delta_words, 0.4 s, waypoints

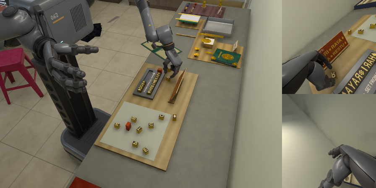R -149 327 421, 99 12 -11, -11 -4 -99, 96, tips 17 -13 122, 29 106 123, 6 107 125, -18 107 121. L 120 787 893, -23 97 -3, -77 -16 61, 16, tips 16 -24 123, 25 -68 125, 6 -44 75, -13 -40 66. Camera 849, -3 73 69, 100 5 0

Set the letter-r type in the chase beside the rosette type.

R right 0 L left 1 down 17 tipnear 1 ccw 1 tipleft 1 close 1t500500500i500500500m500500500r500500500
